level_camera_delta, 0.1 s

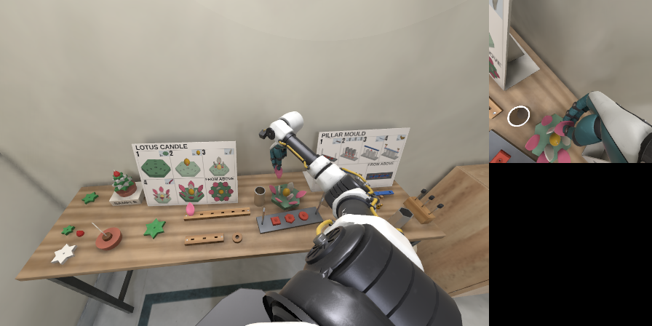R 145 562 589, 11 91 -41, -26 42 87, 1, tips 15 39 124, 23 55 125, 6 55 125, -10 43 56, -22 42 51. Base. Head -42 42. Camera 728, 0 68 74, 100 0 0

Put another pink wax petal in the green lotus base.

R525520524500498499499t501514495i499493497m499492496r500500500l500500500 B500500500 E501500
